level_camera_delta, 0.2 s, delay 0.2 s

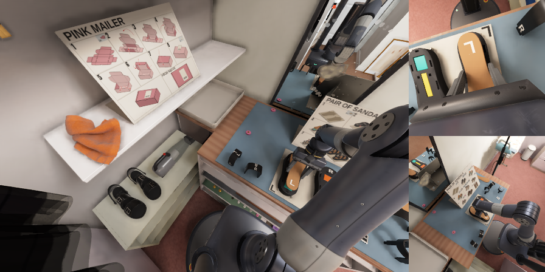R 434 626 245, -20 93 -30, -84 0 55, 53. Base. Camera 707, 0 81 59, 100 0 0

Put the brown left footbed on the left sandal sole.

R503506497499504500491
